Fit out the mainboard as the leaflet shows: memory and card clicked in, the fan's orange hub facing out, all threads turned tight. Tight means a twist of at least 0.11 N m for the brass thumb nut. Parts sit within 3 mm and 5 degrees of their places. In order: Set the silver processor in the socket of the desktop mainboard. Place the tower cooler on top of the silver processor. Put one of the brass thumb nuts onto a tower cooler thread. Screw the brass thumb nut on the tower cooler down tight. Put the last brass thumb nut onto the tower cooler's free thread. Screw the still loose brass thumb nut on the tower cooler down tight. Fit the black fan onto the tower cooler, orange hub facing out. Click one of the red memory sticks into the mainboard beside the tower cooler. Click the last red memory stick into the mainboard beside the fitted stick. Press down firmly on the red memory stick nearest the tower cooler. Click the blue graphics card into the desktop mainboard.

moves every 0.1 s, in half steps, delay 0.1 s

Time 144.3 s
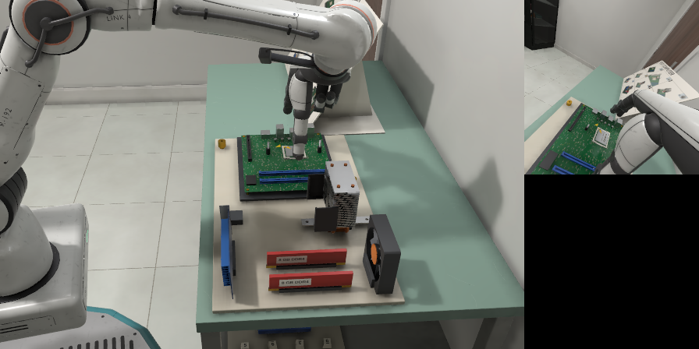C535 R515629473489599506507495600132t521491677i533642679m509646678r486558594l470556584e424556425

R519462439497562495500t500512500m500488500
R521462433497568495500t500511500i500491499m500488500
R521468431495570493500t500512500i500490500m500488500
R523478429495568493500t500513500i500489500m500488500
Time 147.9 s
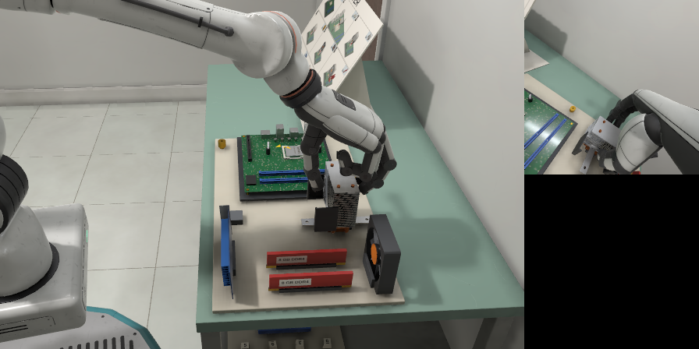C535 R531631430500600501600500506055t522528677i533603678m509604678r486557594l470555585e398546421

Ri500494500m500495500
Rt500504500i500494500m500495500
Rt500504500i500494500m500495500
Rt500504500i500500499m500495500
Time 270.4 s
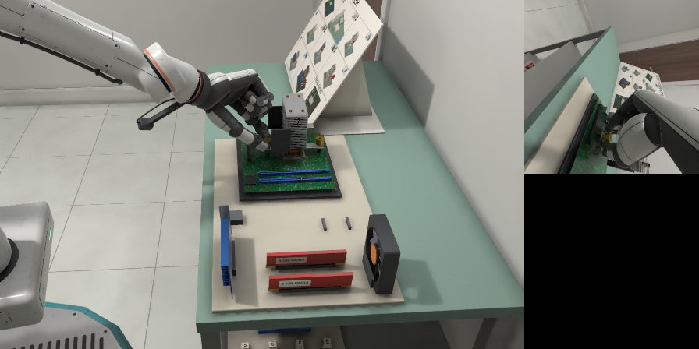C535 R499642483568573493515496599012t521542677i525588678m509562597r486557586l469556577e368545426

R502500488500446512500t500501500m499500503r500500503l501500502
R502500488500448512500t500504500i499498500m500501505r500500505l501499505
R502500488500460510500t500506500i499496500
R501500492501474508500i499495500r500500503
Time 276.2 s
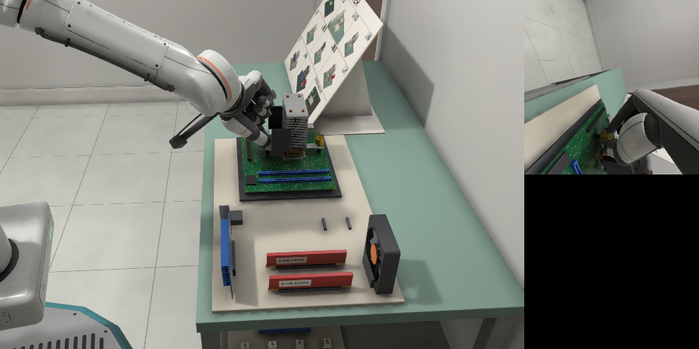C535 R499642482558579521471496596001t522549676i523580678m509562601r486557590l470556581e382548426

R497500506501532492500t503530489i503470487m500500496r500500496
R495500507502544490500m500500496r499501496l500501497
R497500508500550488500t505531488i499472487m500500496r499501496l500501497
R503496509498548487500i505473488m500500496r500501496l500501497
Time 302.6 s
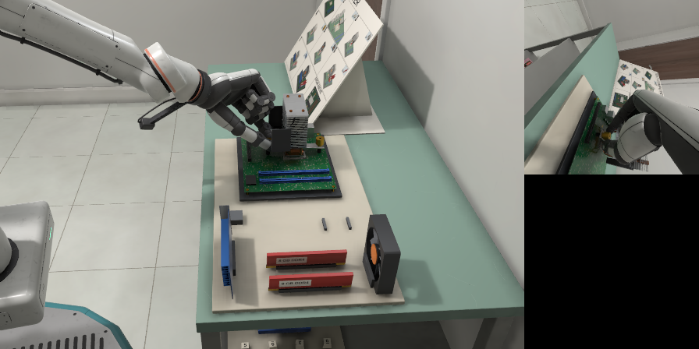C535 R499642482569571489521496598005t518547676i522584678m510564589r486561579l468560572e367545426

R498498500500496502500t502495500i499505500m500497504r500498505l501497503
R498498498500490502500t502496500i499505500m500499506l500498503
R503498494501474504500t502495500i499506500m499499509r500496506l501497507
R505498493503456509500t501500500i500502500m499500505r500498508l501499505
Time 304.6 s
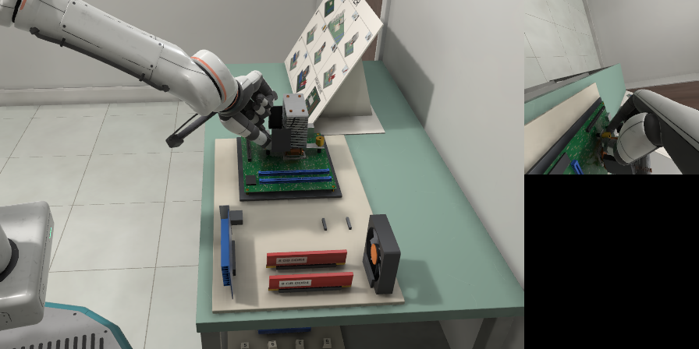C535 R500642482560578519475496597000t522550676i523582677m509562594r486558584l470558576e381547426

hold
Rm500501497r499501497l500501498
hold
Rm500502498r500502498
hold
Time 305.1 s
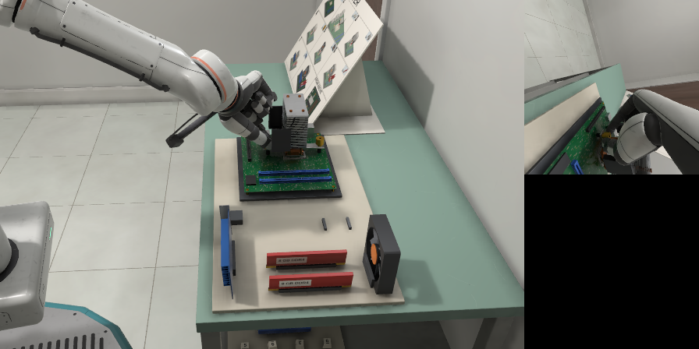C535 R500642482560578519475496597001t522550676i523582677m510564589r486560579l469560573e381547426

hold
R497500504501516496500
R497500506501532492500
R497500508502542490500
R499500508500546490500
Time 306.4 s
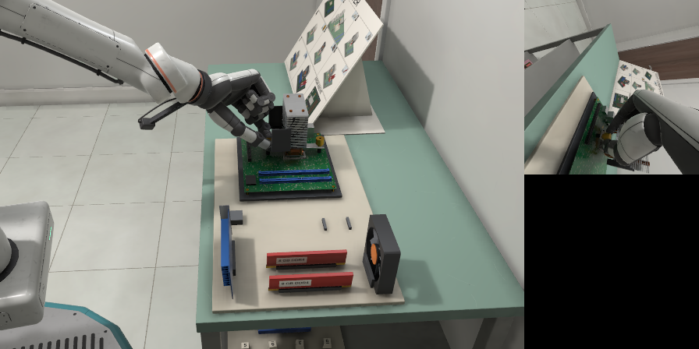C535 R500642483569572489520495598003t519548676i523580676m510564588r485561579l468560572e367545426

Rt507524492i503483494
R500498498t502508498i501494498
R498498498t500499500i500501500
R498498498t500499500
R498498498t500499500i499501500
Rt500498500i499502500
R498498498t501497500
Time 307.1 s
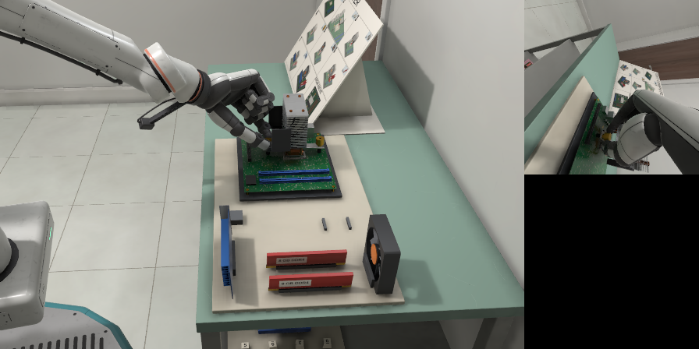C535 R499642483569572489520495598007t519546676i523583677m510564588r485561579l468560572e367545426

R498498498500498500500i500502500
R498498498500494502500t500498500i500502500
R499496496499484504500t501494500i500509500m500498507r500498506l501498505
R495492495501476504500t501497500i499506501m500499506r501498505l500498504
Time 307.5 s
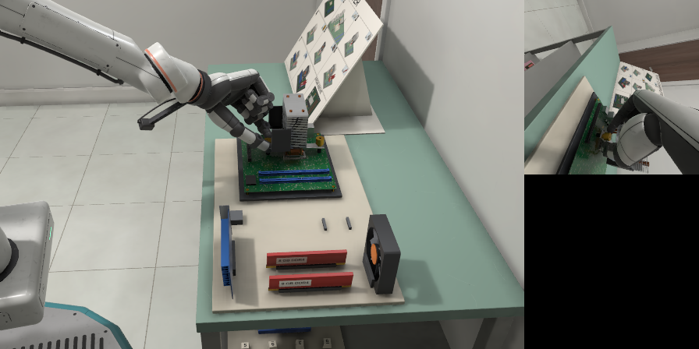C535 R499642483568572493515496599012t519542676i523587677m510563590r485560581l469559573e368545426

R479482490501484504500t502494500i499509501m499499511r501498509l501497508
R466472486501498504500t501497500i499504501m499500506l500500505
R466456472503514509500t501494500i500507500m499501506r500499507l501501504
R475450457501524514500i500504500m500500503r499500503l501500502
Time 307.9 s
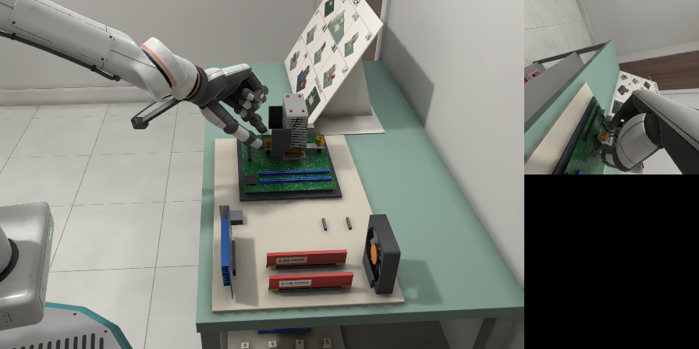C535 R493636479566575496512495599022t521536676i522597678m509562600r486558591l469557581e360545424

R484446444503530517500m500500503r500500503l501500502
R501452427505538519500m500500503r500500502l500499502
R519460414508544522500m500500503
R542472404510546524500
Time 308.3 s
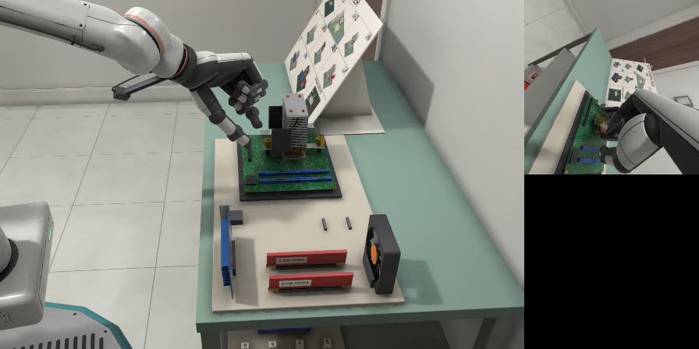C535 R492627464552584484538494592027t521533676i522600678m509562604r486558594l469556583e353545422

R554486400510546522500l501499501
R565494396509546520500
R567496396511546520500
R569498397513544519500
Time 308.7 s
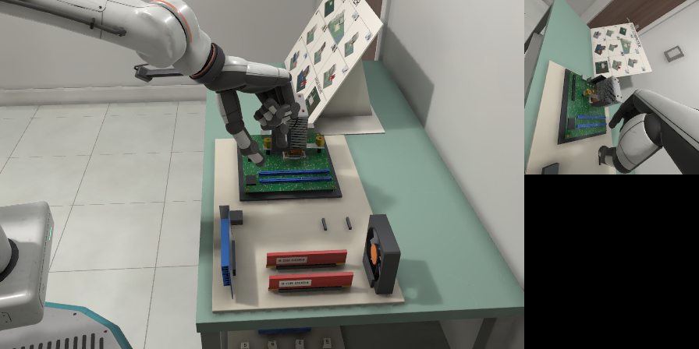C535 R504625442530593478567496574027t521533676i522600678m509562605r486558594l470555584e366545424

R569498399514544515500
R573498401514544513500
R578496406516544511500
R587498410519546509500
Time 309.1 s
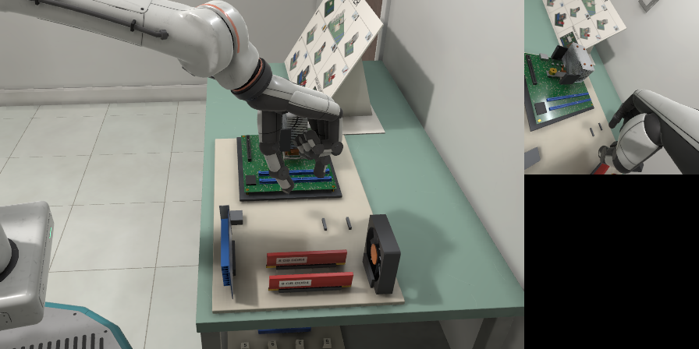C535 R519625422512598484587497549027t521533676i522600678m509562605r486558594l470555584e383548421

R592498415519546507500
R591500423517542505500
R584498430516538503500
R567498445514532502500
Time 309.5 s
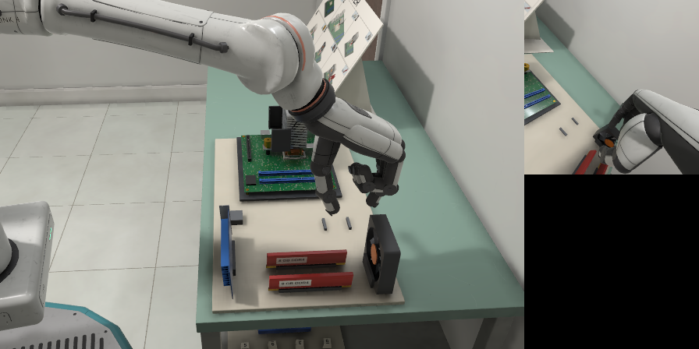C535 R538625406502600496598499519027t521533676i522600678m509562605r486558594l470555584e404556415

R543498463508522499500
R524498480502512498500
R512498492500504498500
R504500499500502498500
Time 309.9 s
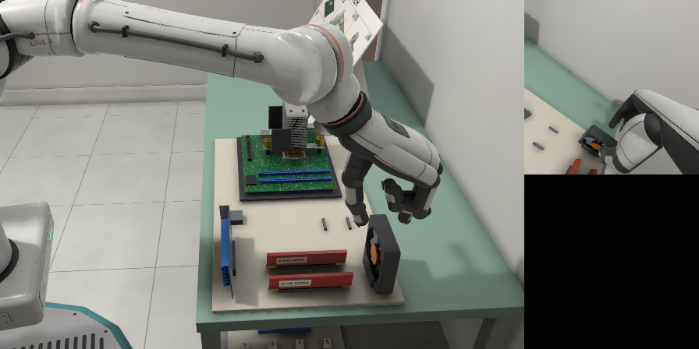C535 R544625401500600500600500509027t521533676i522600678m509562605r486558594l470555584e410561413

R502498498500502498500
R500498498
R500498498
hold
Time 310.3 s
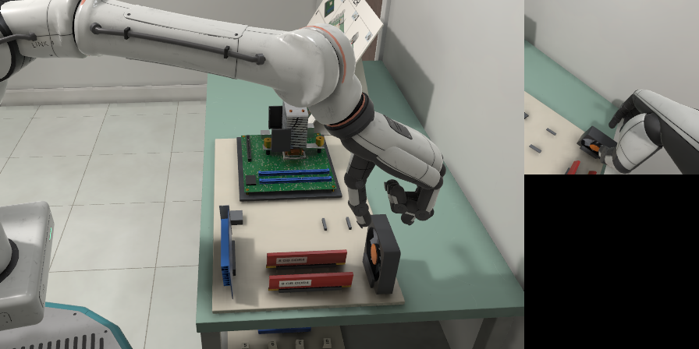C535 R545625400501600501600499508027t521533676i522600678m509562605r486558594l470555584e410561413

R500498500
hold
hold
R498498500
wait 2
R498512500500502500500
R498526500500504500500
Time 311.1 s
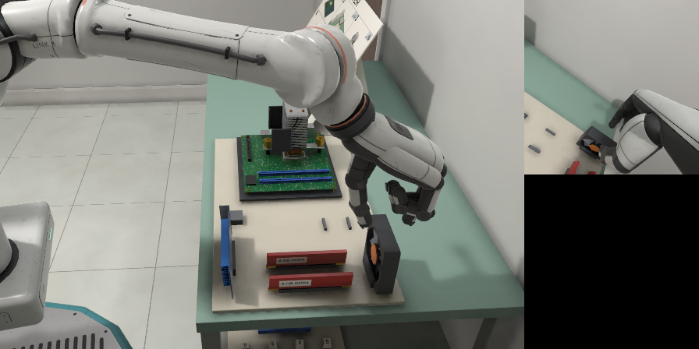C535 R545626400501600501600499507027t521533676i522600678m509562605r486558594l470555584e411561412

R498532500
R498524500
R496514499
hold
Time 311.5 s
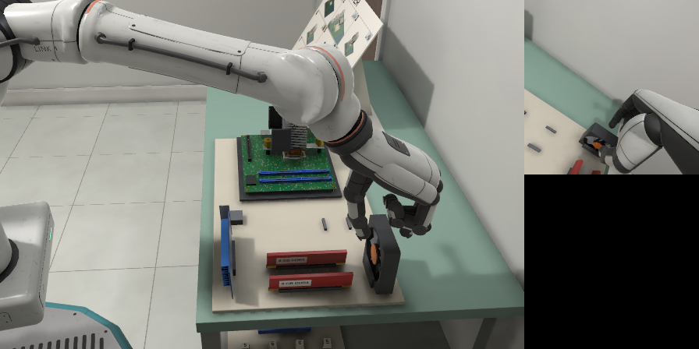C535 R545632400501600501600499506027t521533676i522600678m509562605r486558594l470555584e411561413

hold
Rt500502500i500498500
Rt500504500i500496500
Rt500504500
Rt500504500i500496500
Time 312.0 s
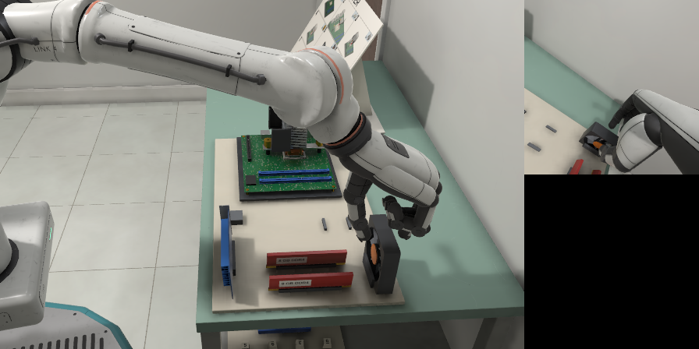C535 R545632400501600501600499506022t522537676i522597678m509562605r486558594l470555584e411561413

Rt500503500i500496500
Rt499503500i499496500
Rt499503500i499496500
Rt500503500i500495500
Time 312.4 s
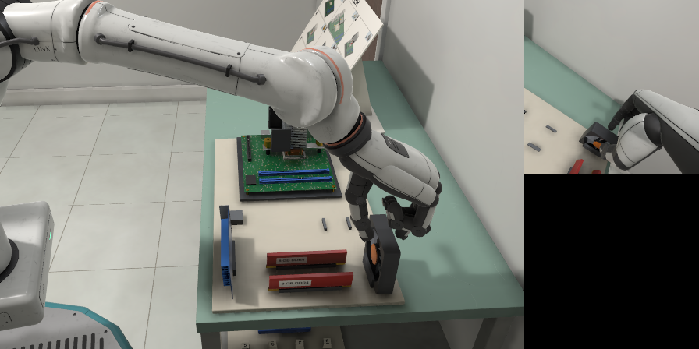C535 R545632400501600501600499506016t521540676i522593678m509562605r486558594l470555584e411561413

Rt500503500i500495500
Rt500503500i500495500
Rt500503500i500495500
Rt500503500i500497500
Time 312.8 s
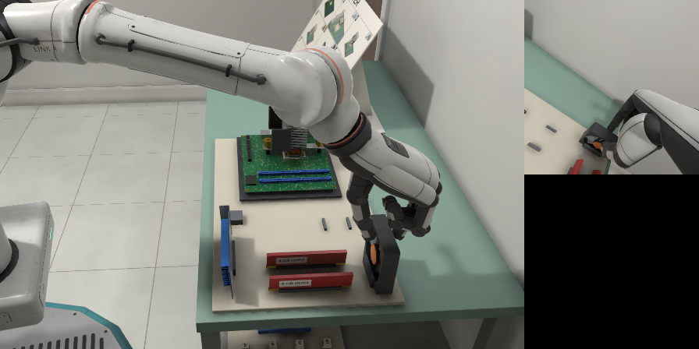C535 R545632400501600501600499506010t521543676i522588679m509562605r486558594l470555584e411561413

Ri501495498r500500499
Rt501512497i502487496m500500496r500500496l500501497
Rt502520494i503480493l501501496
Rt502522493i503479493m500500495r500500496
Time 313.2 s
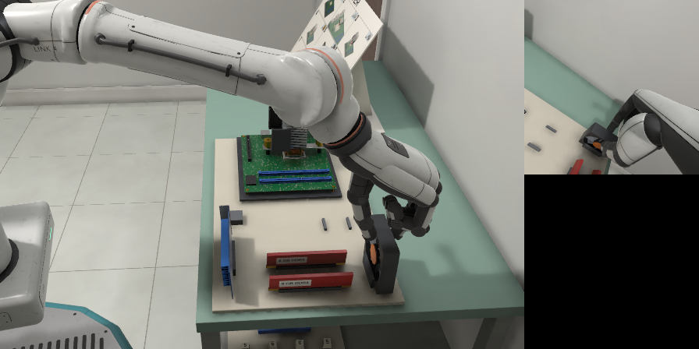C535 R545632400501600501600499506008t521544676i522585678m509562602r486557591l470556582e411561413

Rt502523493m500500495r500500496l501501497
Rt502522493i504479493r500500496l501501497
Rm500500496r500501496l500501497
Rm500500496r500501496l500501497
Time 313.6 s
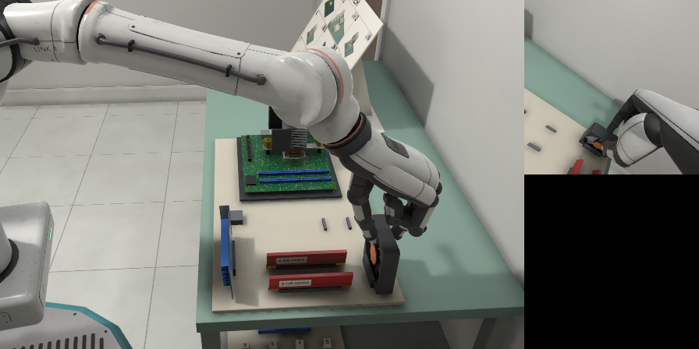C535 R545632400501600501600499506008t521545676i523585678m509563597r486558586l470557577e411561413

hold
Rm500500496r499501496l500501497
hold
Rm500500496r499501497l500501497
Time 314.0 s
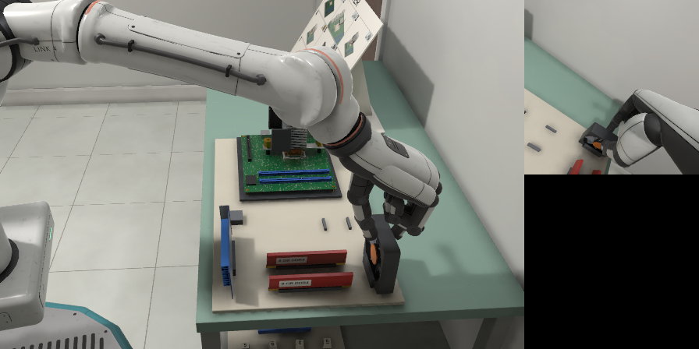C535 R545632400501600501600499506008t522545676i523585678m509563592r486559582l469559574e411561413

R498496502
Rm500501498r500502498
hold
hold
R495476503
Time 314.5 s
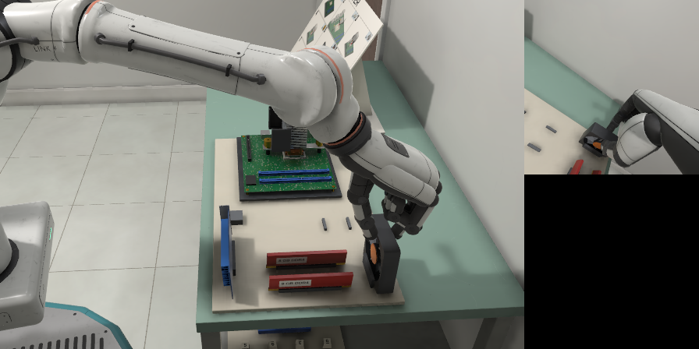C535 R545632400501600501600499506008t522545676i523585678m509564589r486560579l469559572e411561413

R488452510
R466434529
R446430549
R434428561
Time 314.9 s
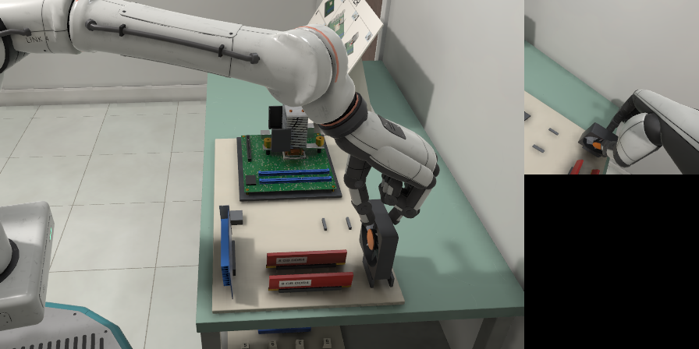C535 R540622404501600501600498506008t521545676i523585678m509564589r486561579l469559572e403556416

R431430565
R428430571t503521493
R430436575
R432450583
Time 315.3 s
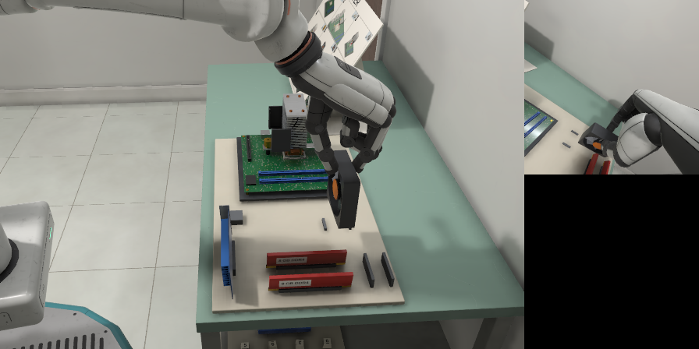C535 R526607418502600500600498506008t521546676i523586678m509564589r486561579l469559572e387549421

R435464592
R439480601
R444490608
R448496609
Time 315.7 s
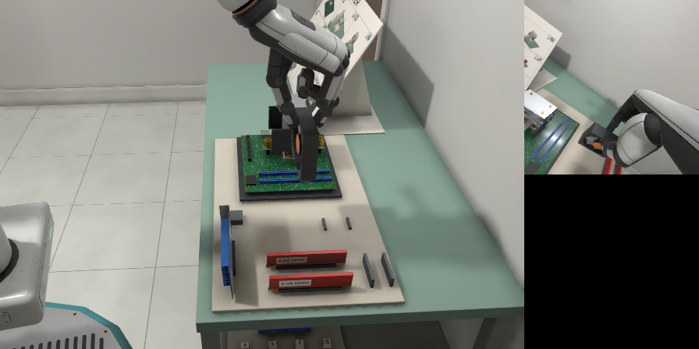C535 R512601439502600500600498506008t521546676i523586678m509564589r486561579l469559572e375546425

R451498605
R454500608501498504500t504521493
R464498609
R491498606
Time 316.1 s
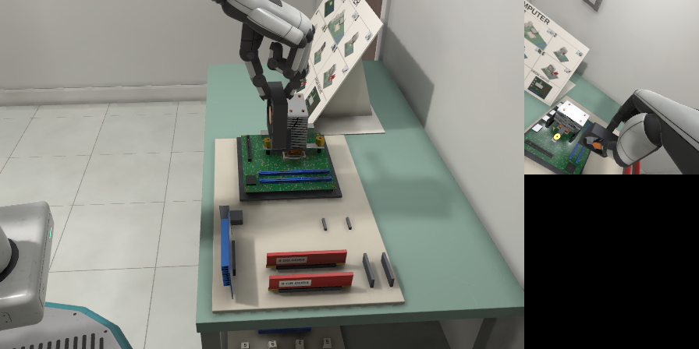C535 R502601462501600500600499506008t522546676i523586678m509564589r486561579l469559572e370545427

R513500598
R521504567
R516506535
R508504514
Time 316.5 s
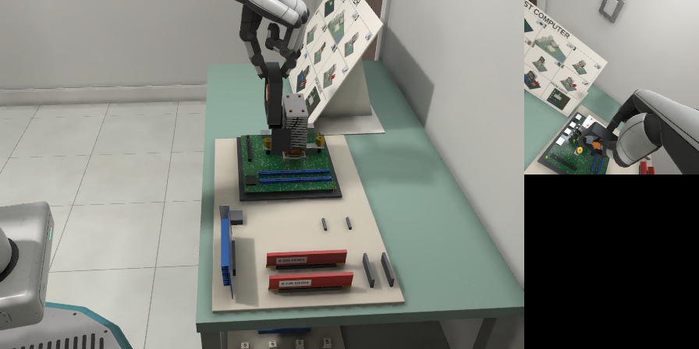C535 R504602480500600500600500506008t523546676i523586678m509564589r486561579l469559572e378547431

R503500505
R502498502
hold
R500498500
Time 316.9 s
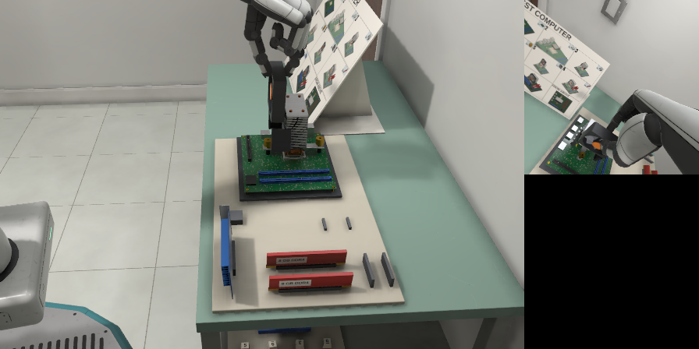C535 R505602482500600501600500507008t523546676i523586678m509564589r486561579l469559572e379547432

R500498500
hold
hold
hold
